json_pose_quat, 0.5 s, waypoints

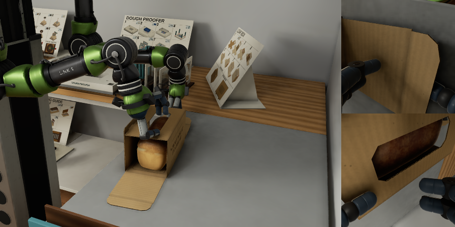R 467 -53 141, 32 60 -74, -8 79 60, 46, tips 0 -32 129, 12 31 130, -12 31 131. L 406 220 18, 8 -42 -90, -11 90 -43, 54, tips 0 32 130, 12 -29 147, -12 -47 146. Base. Camera 797 -861 548, -32 86 -40, 93 36 2
{"right": {"position": [0.467, -0.053, 0.141], "rotation": [0.166, 0.012, 0.932, 0.322], "gripper": 0.046, "thumb": [0.000, -0.032, 0.129], "index": [0.012, 0.031, 0.130], "middle": [-0.012, 0.031, 0.131]}, "left": {"position": [0.406, 0.220, 0.018], "rotation": [0.026, -0.060, 0.974, -0.219], "gripper": 0.054, "thumb": [0.000, 0.032, 0.130], "index": [0.012, -0.029, 0.147], "middle": [-0.012, -0.047, 0.146]}, "base": [0.000, 0.000, 0.000]}

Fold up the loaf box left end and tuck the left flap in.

{"right": {"position": [0.466, -0.053, 0.134], "rotation": [0.162, 0.014, 0.931, 0.328], "gripper": 0.057, "thumb": [0.000, -0.045, 0.133]}, "left": {"position": [0.409, 0.205, 0.023], "rotation": [0.018, -0.058, 0.998, -0.002], "thumb": [0.000, 0.033, 0.129], "index": [0.012, -0.030, 0.147], "middle": [-0.012, -0.048, 0.146]}}
